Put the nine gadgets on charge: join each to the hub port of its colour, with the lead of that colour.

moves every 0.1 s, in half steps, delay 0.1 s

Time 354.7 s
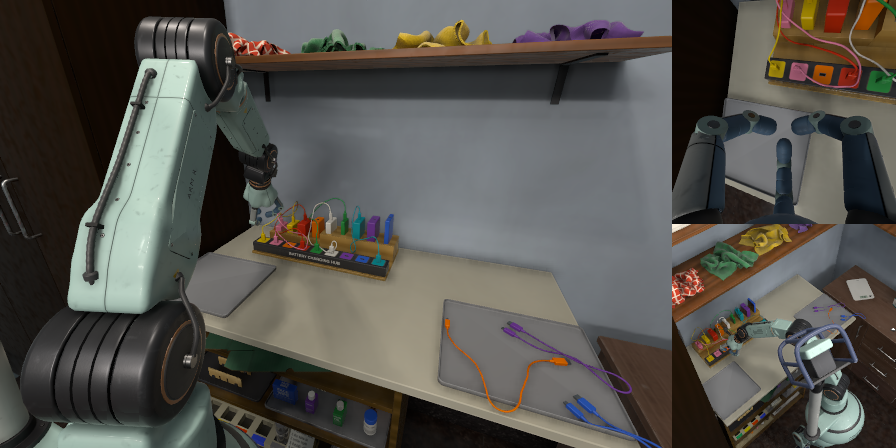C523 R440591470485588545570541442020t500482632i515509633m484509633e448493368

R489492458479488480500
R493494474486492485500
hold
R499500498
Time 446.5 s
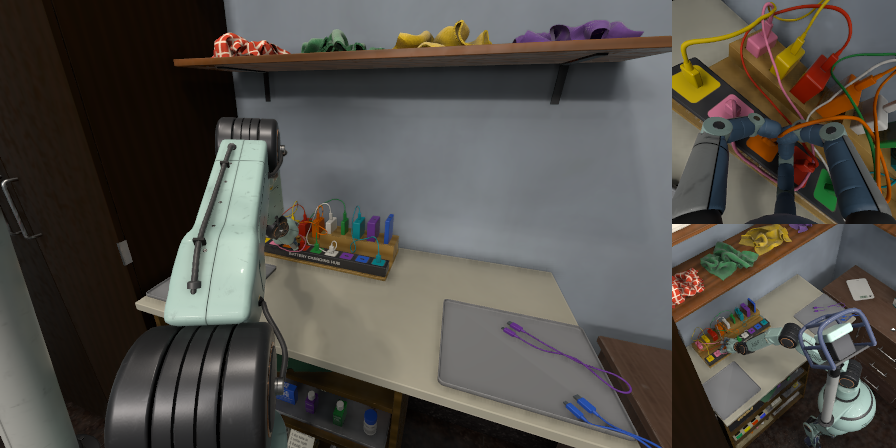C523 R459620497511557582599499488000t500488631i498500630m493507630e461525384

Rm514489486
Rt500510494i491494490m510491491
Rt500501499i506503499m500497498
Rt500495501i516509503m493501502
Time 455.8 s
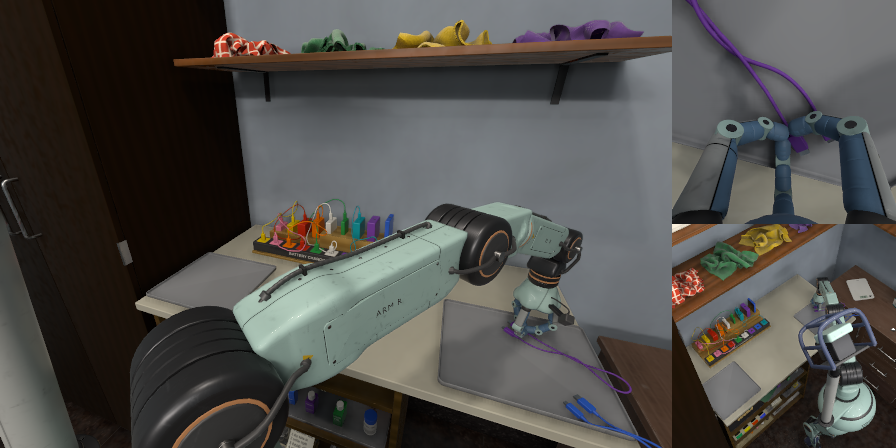C523 R616638396500600500411500545004t500497632i513506632m489505632e545554351

R500496500t500506496
R500492500
R500486500t500505496i491496495
R500476500t500502498i494498498m505499498
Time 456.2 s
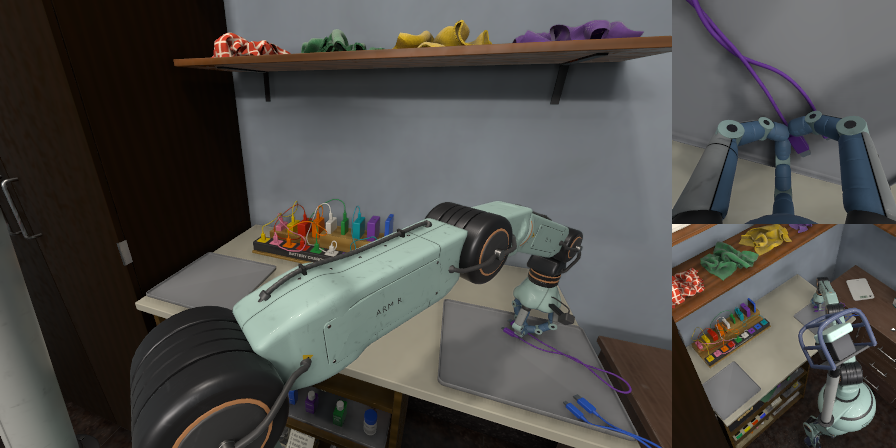C523 R616637396500600500411500545003t500498632i513506632m489505632e545553351

R501468502
R500464500
R500464500
R500466500
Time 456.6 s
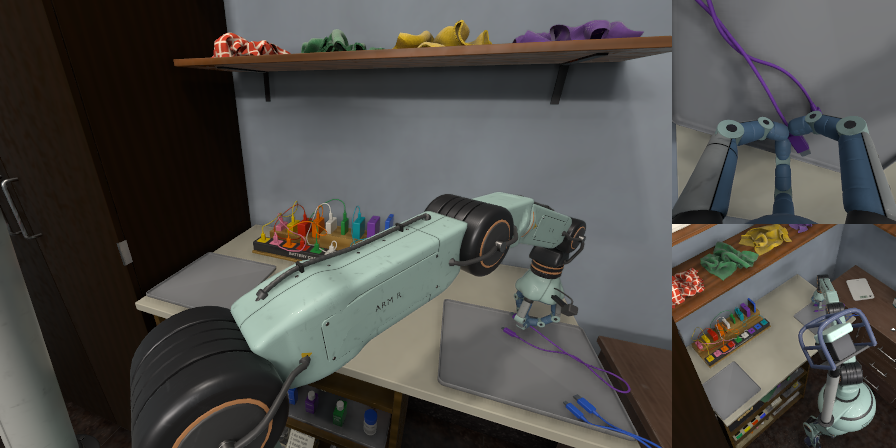C523 R616631396500600501411500546004t500497632i513506633m489505632e545549351

R500474500
R500484500
hold
hold
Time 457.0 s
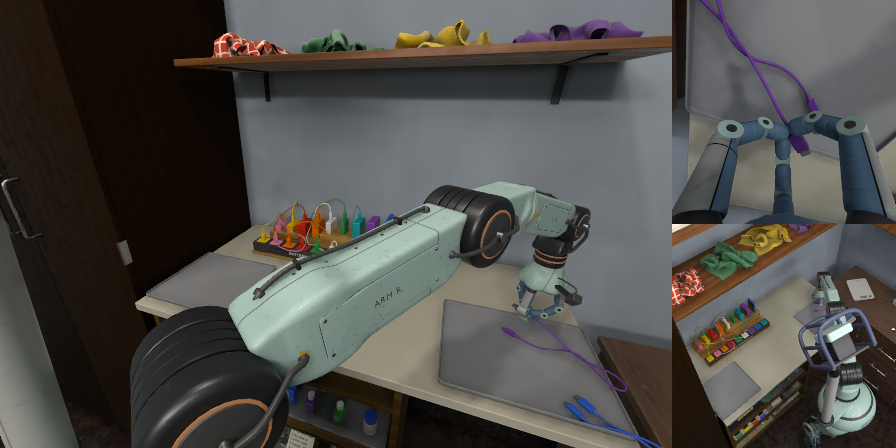C523 R616625396500600501411500546004t500497632i513506633m489505632e544547350

R500500500
hold
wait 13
R497494502500506500500
R490488503499512498500
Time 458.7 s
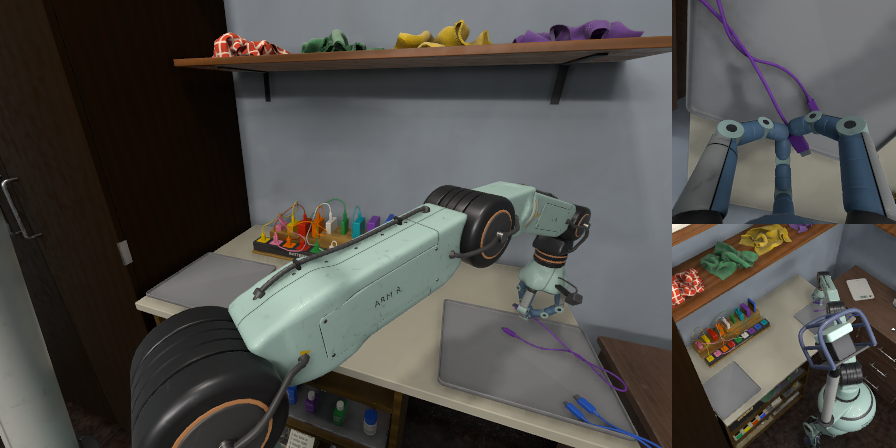C523 R616625396500600500411500546004t500497632i513506633m489505632e544547350

R484480508501518497500
R478470511502524496500
R472462512504532495500
R467452515506540494500
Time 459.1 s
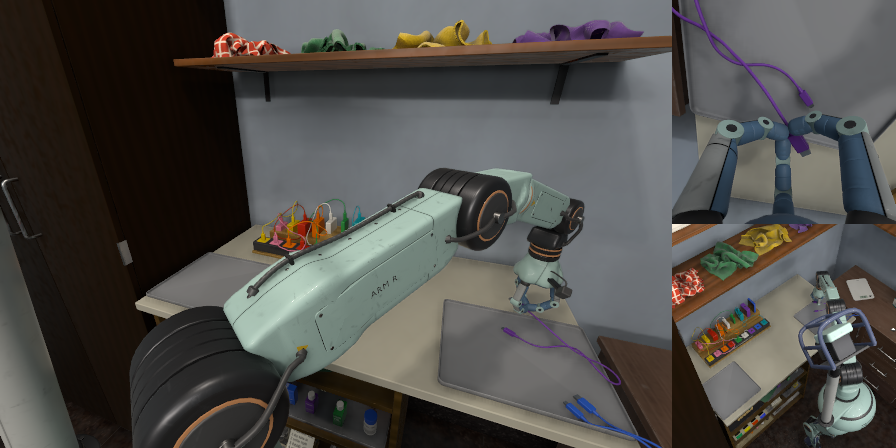C523 R613621398502600501418501557004t500497632i513506633m489505632e541538351

R459442518510548494500
R452438522514552492500
R450434521515556491500
R446432523518558491500
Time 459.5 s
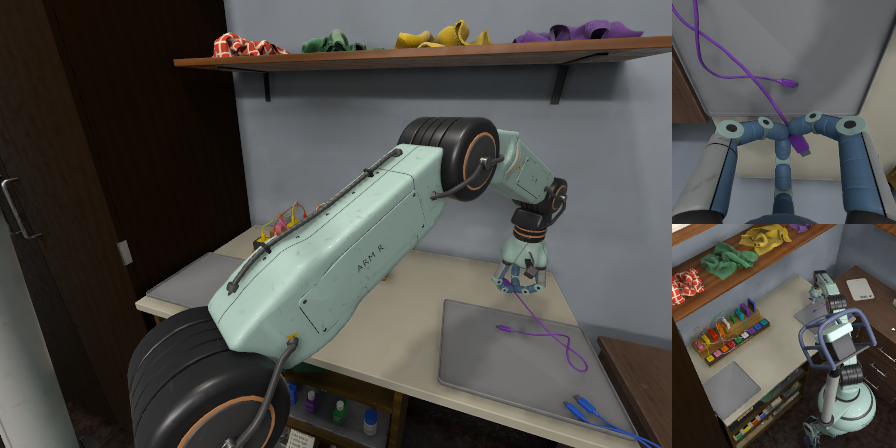C523 R605609402509599507442499582004t500497632i513506633m489505632e532520350

R446434526522556494500
R442438528525556494500
R438444528528556497500
R432446530529554499500
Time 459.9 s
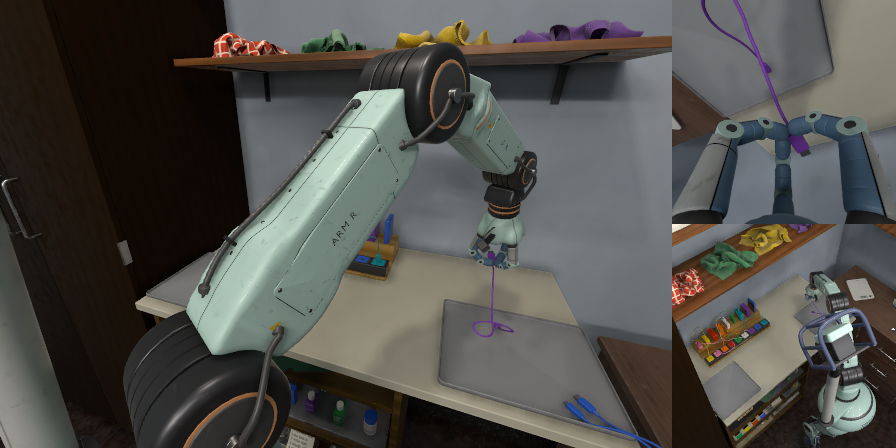C523 R593595408520596517481486597004t500497632i513506633m489505632e518502346

R428452532532552502500
R424456537535552504500
R420460537537550508500
R416464539539546511500
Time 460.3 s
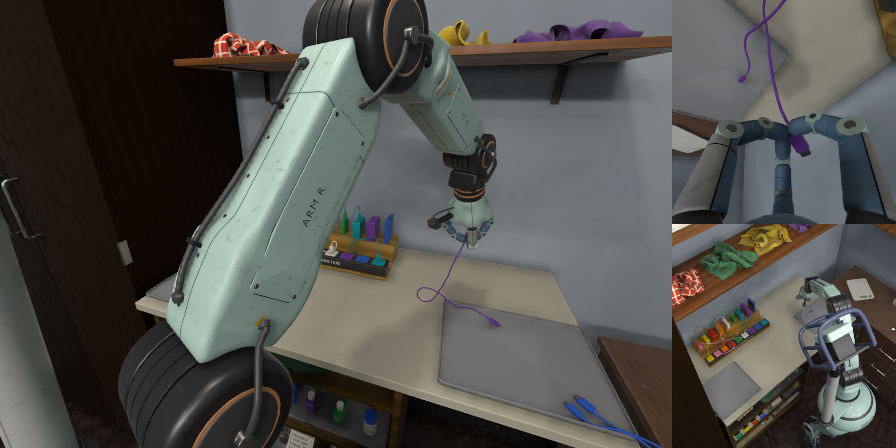C523 R577584415530590531521462590004t500497632i513506633m489505632e504490341

R414468540542544515500
R413468541542542519500
R414468540541540522500
R414468540542538524500
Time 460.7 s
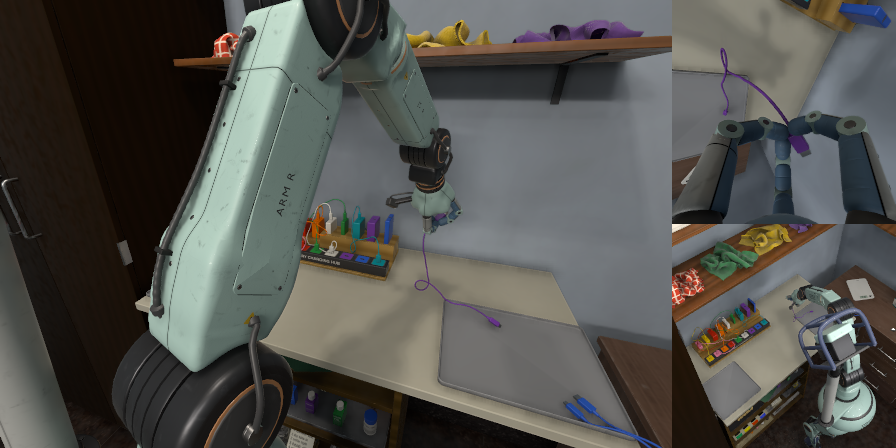C523 R559576424534582547552442563004t500497632i513506633m489505632e492483335

R416470539544536527500
R420472537543532528500
R438478528533522524500
R457484521522514517500
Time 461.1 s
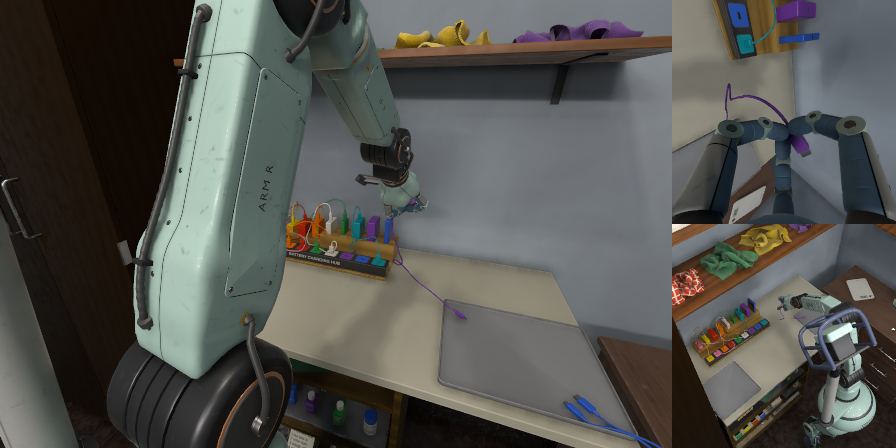C523 R541569433534570562576440526004t500497632i513506633m489505632e483479330

R468488517517510513500
R470490516514510512500
R467490515515510514500
R459484520523512519500
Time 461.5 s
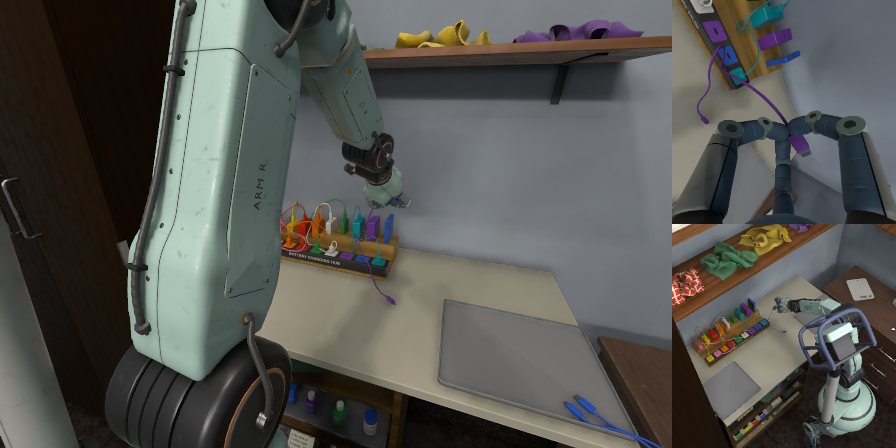C523 R533566437533565569584447510004t500497632i513506633m489505632e481478329

R439478530533516531500
R428480536539518542500
R428488536540520546500
R439504535535522547500
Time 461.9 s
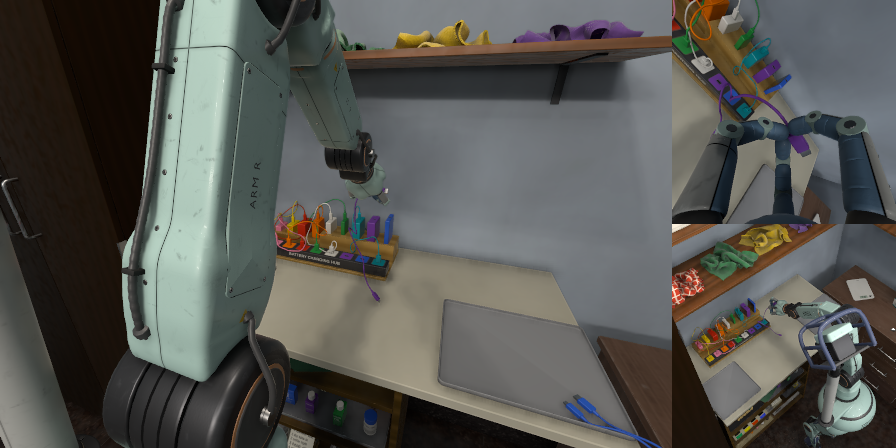C523 R521562443529555579594466489004t500497632i513506633m489505632e478477328

R450516533531522547500
R459530532528522551500
R469544530525522553500
R480558529522522552500
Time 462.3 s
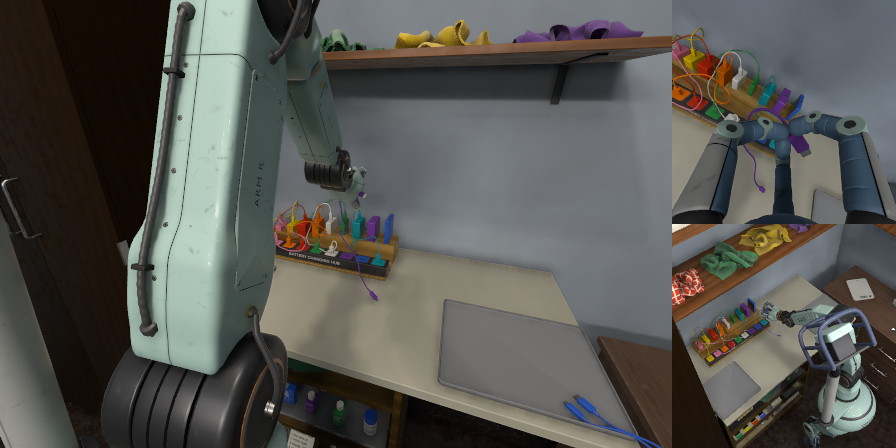C523 R509565451525544586595507469004t500497632i513506633m489505632e478479334

R486570527520524553500
R489576525521524555500
R492578526520524553500
R496576528519522551500
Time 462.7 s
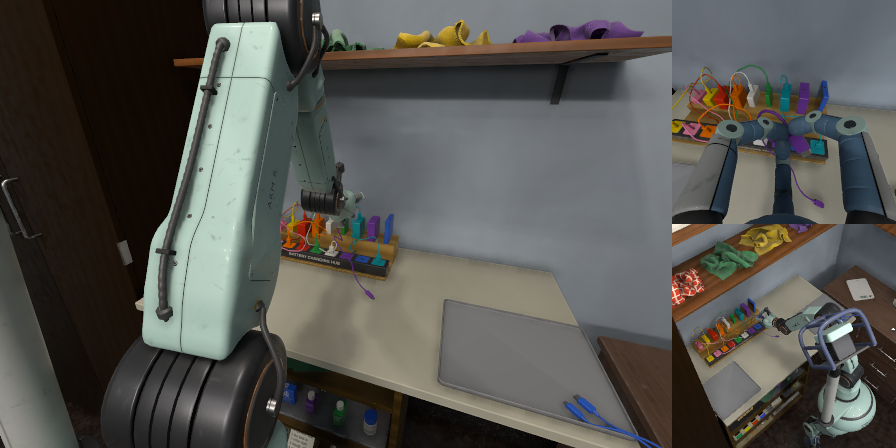C523 R505579457523540589577549458004t500497632i513506633m489505632e480487348

R501570532521520546500
R504564537521518543500
R506558541520516537500
R509548541519514531500
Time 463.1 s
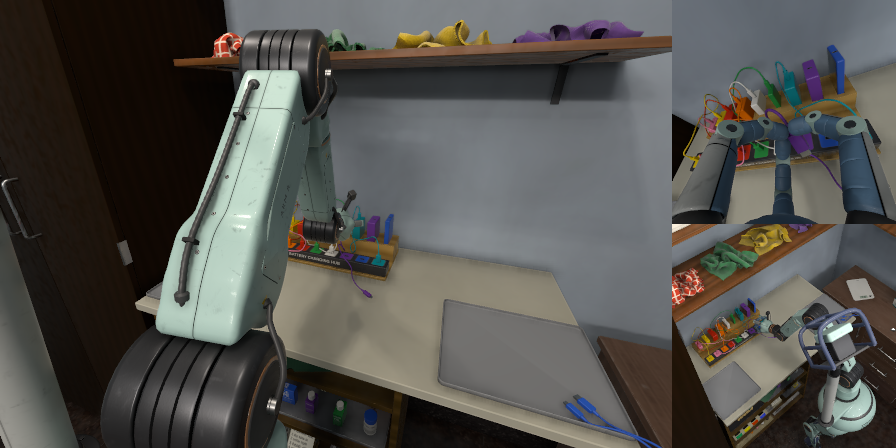C523 R505595464523534591547578459004t500497632i513506633m489505632e482499363

R509536539516510523500
R512526535513506518500
R511516530512506512500
R510510524509504506500
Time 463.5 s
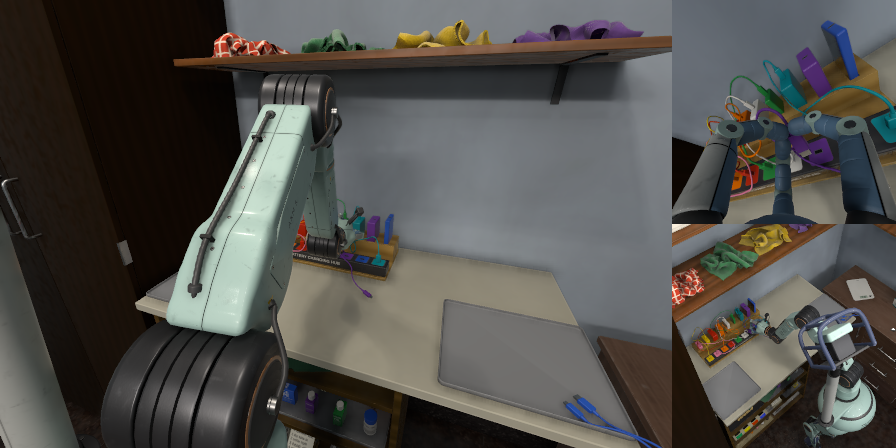C523 R508603473524527593528590466004t500497632i513506633m489505632e484510373

R507506519505502504500
R505504511
hold
R501500502502500499500
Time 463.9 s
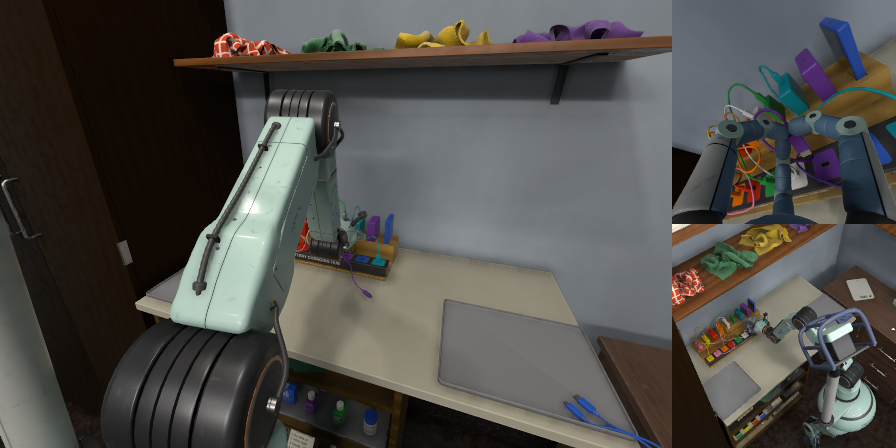C523 R509605478525524594524592470004t500497632i513506633m489505632e485514376

hold
R500500500
hold
hold
R500506500497500502500
